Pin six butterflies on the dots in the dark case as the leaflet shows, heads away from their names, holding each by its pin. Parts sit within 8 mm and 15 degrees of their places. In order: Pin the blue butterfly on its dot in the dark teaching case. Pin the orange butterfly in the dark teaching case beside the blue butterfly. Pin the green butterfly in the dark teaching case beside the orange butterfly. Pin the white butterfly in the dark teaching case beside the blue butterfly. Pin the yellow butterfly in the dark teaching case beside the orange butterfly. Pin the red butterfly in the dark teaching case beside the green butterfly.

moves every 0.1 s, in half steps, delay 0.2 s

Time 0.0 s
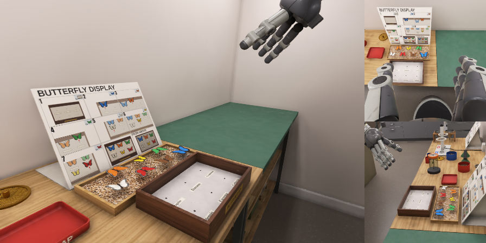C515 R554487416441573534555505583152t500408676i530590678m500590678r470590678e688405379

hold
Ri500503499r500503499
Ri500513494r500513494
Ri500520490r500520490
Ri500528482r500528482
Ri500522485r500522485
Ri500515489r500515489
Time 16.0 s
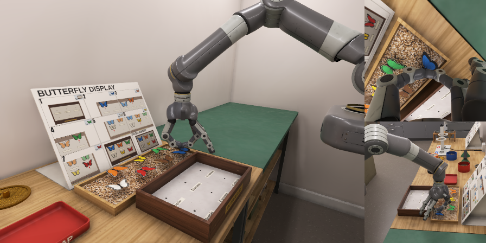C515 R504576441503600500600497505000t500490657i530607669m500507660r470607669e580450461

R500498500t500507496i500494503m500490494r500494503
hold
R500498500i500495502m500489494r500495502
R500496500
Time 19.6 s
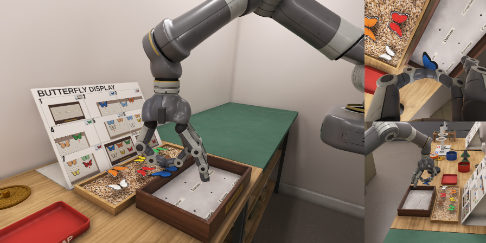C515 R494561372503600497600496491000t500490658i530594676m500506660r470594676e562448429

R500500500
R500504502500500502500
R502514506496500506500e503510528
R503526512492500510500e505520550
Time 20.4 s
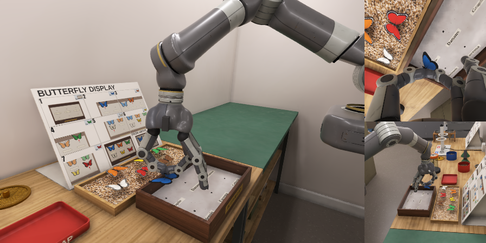C515 R494568374497600492600502492000t500490658i530594676m500506660r470594676e562453437

R502528502498500502500
R500520500
R500514500
R500510500
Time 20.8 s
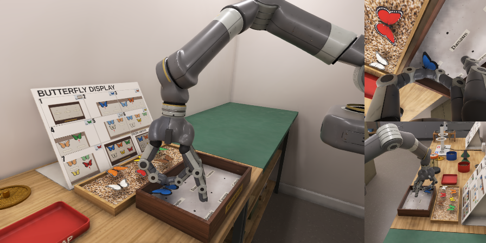C515 R494575375494599489600505492000t500490658i530594676m500506660r470594676e561456440

hold
hold
R500504500t500505497m500493496
R500502500t500501499m500498499
Rt500499500m500501500
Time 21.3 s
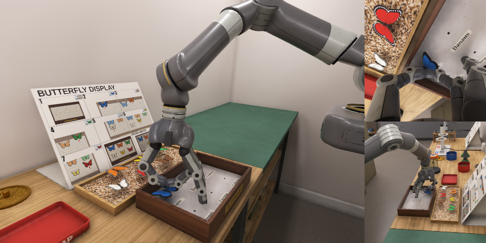C515 R494576375494599489600505492000t500490658i530594676m500506660r470594676e560457440

Rt500497500m500502500
Rt500496500m500504500
Rt500494500i500502499m500506500r500502499
Rt500496500i500515492m500507500r500515492
Ri500520489m500505500r500520489
Ri500522486r500522486
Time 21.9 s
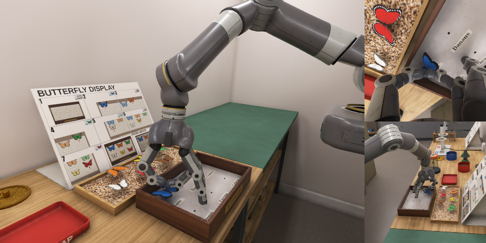C515 R494577375494599489600505492000t500486658i530595676m500510660r470595676e560457440

Ri500517488r500517488
Ri500511491r500511491
Ri500507494r500507494
hold
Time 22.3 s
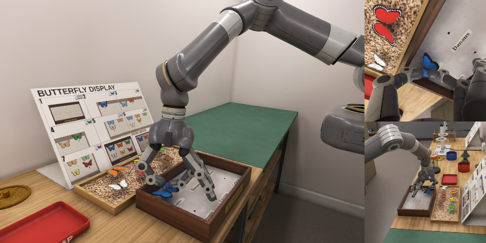C515 R494577375494599489600505492007t500484657i530617663m500515660r470617663e560457440

R502492500
R502484500
R500476502
R498470502
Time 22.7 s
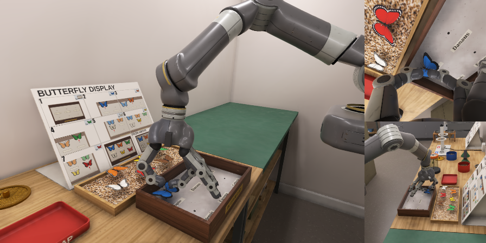C515 R494576375494599489600505492008t500484658i530624657m500515660r470624657e561457440

R496458502500502504500
R494450504498504510500
R488452507495506518500
R478460509495508526500
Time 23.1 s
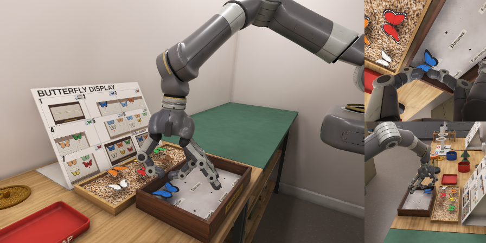C515 R494569375493599489599506491008t500484658i530624657m500515660r470624657e563452440

R469466512492512534500
R465470516490514538500
R463476518490514536500e533456484
R463484516490512534500e526452457
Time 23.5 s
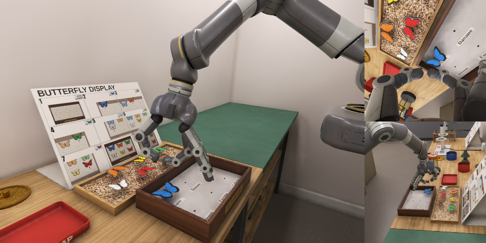C515 R489560377473595486596524484008t500484658i530624657m500515660r470624657e571443441

R463488514493512524500
R463488516493512512500
R459496520494512502500
R457500520496512498500
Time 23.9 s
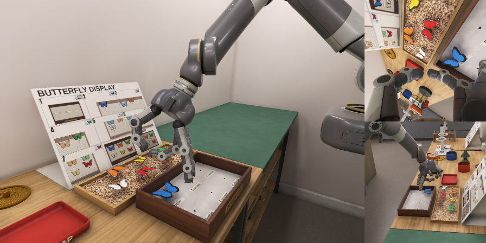C515 R480556380451586484586544473008t500484658i530624657m500515660r470624657e577433435

R459506518496512494500
R459508516496512494500
R457514520496514492500
R457516520497514488500
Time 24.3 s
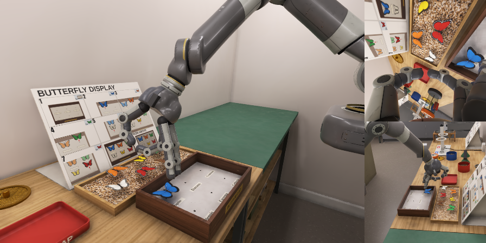C515 R471555384451586485583541463008t500484658i530624657m500515660r470624657e573438437

R459520516499512478500
R463520516502510466500
R467522514502508460500
R472522509502508462500
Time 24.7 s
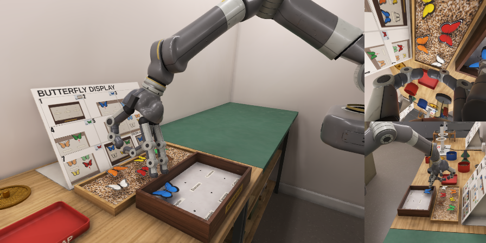C515 R462559388459591488583531454008t500484658i530624657m500515660r470624657e565449440

R476522507502508464500e446592463
R480520507502506468500e450594459
R484520509503504474500e458584454
R488514505503504478500e465574446
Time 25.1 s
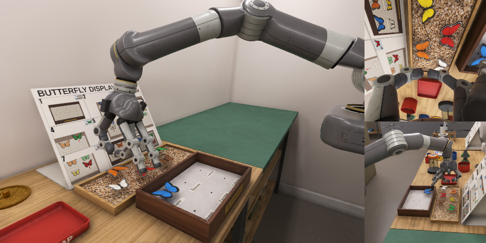C515 R456564390487599490586507450008t500484658i530624657m500515660r470624657e553468434

R490512503503504480500e467576436
R488512503503502482500
R494512506503502486500
hold
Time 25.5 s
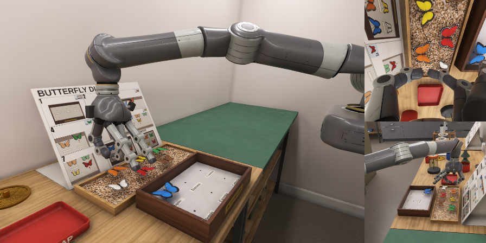C515 R453567392505599491584491447008t500484658i530624657m500515660r470624657e545486423

hold
R500498502502500500500
hold
hold
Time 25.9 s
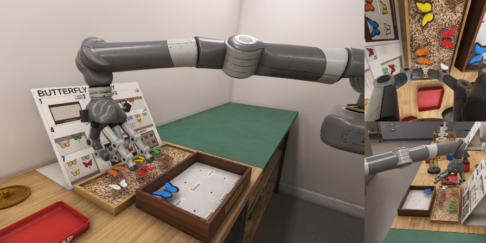C515 R453569393511599492583486446008t500484658i530624657m500515660r470624657e542494413

R506510506
R511522515e504504542
R513526519e505514550
R513524517e506510544
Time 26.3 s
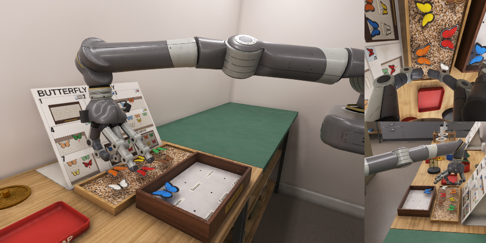C515 R453570393512599492583486446008t500484658i530624657m500515660r470624657e542494414

R511522511e504512532
R508516508
R504510506
R502506502
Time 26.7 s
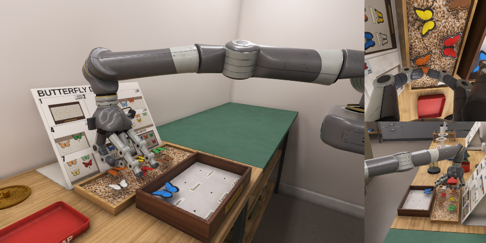C515 R456575396512599492583486446008t500484658i530624657m500515660r470624657e544496423

hold
hold
hold
R502500500e500506504
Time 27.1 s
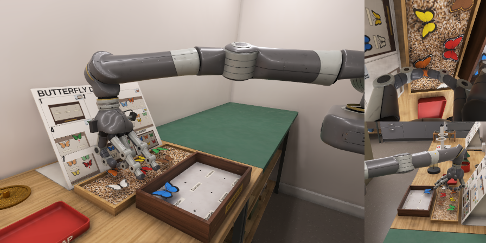C515 R456577397512599492583486446008t500484658i530624657m500515660r470624657e544497424

hold
hold
hold
hold
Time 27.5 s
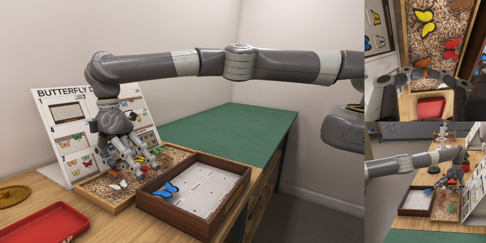C515 R456577397512599492583486446008t500484658i530624657m500515660r470624657e544498425

hold
R502498500
hold
hold
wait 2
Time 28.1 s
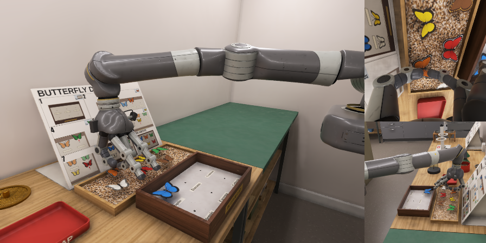C515 R457577397511599492583486446008t500484658i530624657m500515660r470624657e544498425

R500500502
hold
R500500500
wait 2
Rt500504500m500496500
Rt500505500m500495500
hold
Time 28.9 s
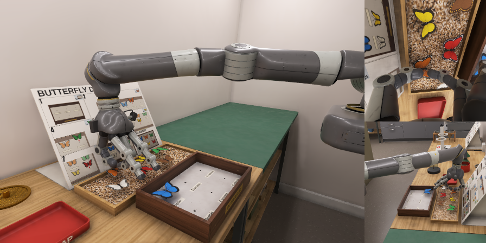C515 R457577397512599492583486446008t500484658i530624657m500515660r470624657e544498425

Rt500504500m500495500
Rt500501500m500496500
Rt500501499i500499501m500497498r500499501
Rt500502498i500496504m500496497r500496504
